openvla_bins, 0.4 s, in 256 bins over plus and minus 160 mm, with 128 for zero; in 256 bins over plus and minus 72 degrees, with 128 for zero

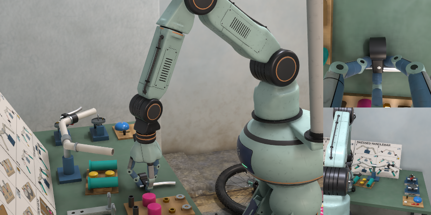R -48 233 1518, -1 92 38, 99 7 -14, 22, tips 0 -18 147, 18 11 147, -16 9 147. Base. Camera 733, -1 -94 -33

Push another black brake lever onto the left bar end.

126 113 120 128 130 129 7 128 138 123 115 120 121 139 122 121 128 128 128
